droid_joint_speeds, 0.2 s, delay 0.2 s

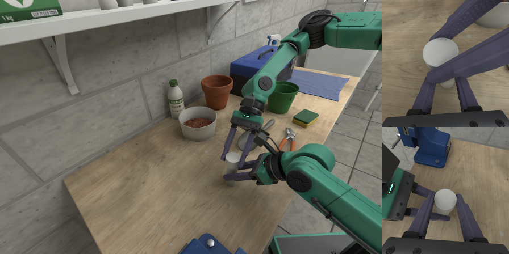R joints 90 67 -118 100 -51 21 -56, 504 -118 110, 43 61 -67, 82 -58 0, 40. L joints 30 11 -50 92 -164 55 19, 505 -122 49, 63 -44 -64, -58 -82 0, 31. Torso joints 837. Camera 594 224 500, 4 -79 -61, -100 1 -8

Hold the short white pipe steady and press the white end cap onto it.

[-0.12, -0.05, 0.05, -0.08, 0.09, -0.02, -0.11, 0.63, 0.01, -0.01, 0.00, -0.02, 0.01, -0.01, -0.01, 0.73, 0.000]
